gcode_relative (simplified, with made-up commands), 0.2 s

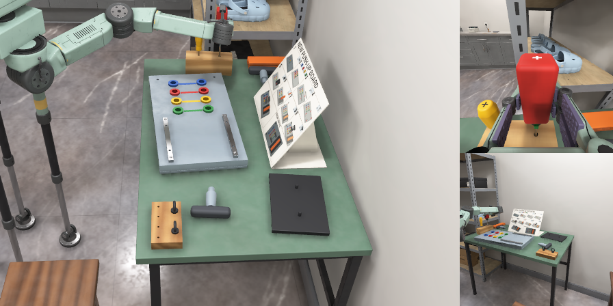R 581 687 214, -41 86 -31, 90 43 1, 41. Base. Camera 1365 -1124 1197, -28 71 -64, 91 41 6

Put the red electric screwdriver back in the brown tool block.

G91 G1 X-0.1 Y-0.3 Z-26.1 A0.0 B0.0 C0.0 S32.4
